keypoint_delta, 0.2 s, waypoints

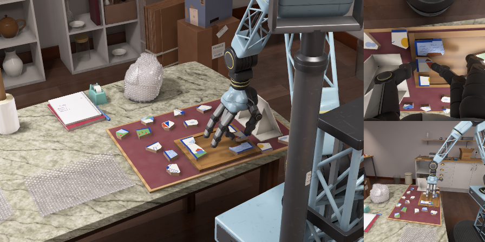R 170 1058 1616, 2 100 1, -93 2 -36, 35, tips 0 -31 176, 30 105 171, 0 27 178, -30 106 170. Base. Camera 1878, -1 53 85, 100 2 0

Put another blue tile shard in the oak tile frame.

R500501500485500494512500506t500504499i500500499m500494498r500500500 B500500500
